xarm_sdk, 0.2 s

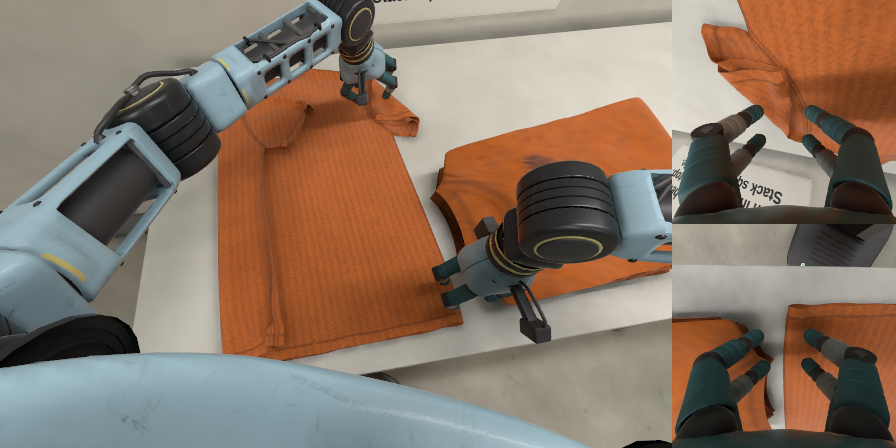R 297 -149 853, 4 -1 -100, -38 93 -3, 40, tips 19 -28 131, 19 28 131, -19 28 131, -19 -23 127. L 699 56 867, 45 -20 -87, -11 95 -28, 42, tips 18 29 131, 19 -29 131, -19 -29 131, -19 29 131. Base. Head 12 60. Camera 117 15 1296, 49 10 -87, 20 -98 0
right.set_servo_cartesian([297.2, -148.8, 853.3, -178.5, 1.6, -157.7])
right.set_gripper_position(306)
right.move_thumb(18.6, -28.4, 130.8)
right.move_index(18.6, 28.0, 130.8)
right.move_middle(-18.6, 28.0, 131.1)
right.move_ring(-18.6, -23.4, 127.0)
left.set_servo_cartesian([699.0, 56.3, 867.0, -162.3, 24.3, -166.0])
left.set_gripper_position(319)
left.move_thumb(18.5, 29.1, 131.4)
left.move_index(18.6, -29.1, 131.2)
left.move_middle(-18.6, -28.8, 131.2)
left.move_ring(-18.6, 29.1, 131.2)
base.move(0.0, 0.0, 0.0)
head.move(11.6, 60.2)

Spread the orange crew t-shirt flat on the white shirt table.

right.set_servo_cartesian([292.9, -149.2, 841.7, -179.9, -0.3, -158.9])
right.set_gripper_position(303)
right.move_thumb(18.6, -28.3, 130.9)
right.move_index(18.6, 28.2, 130.8)
right.move_middle(-18.6, 28.2, 131.1)
right.move_ring(-18.6, -29.0, 131.9)
left.set_servo_cartesian([700.8, 53.3, 866.5, -161.8, 24.4, -165.3])
left.set_gripper_position(322)
left.move_thumb(18.5, 29.2, 131.4)
left.move_index(18.6, -29.3, 131.2)
left.move_middle(-18.6, -29.5, 131.2)
left.move_ring(-18.6, 29.3, 131.2)
base.move(-0.2, 0.0, 0.0)
head.move(11.5, 60.2)
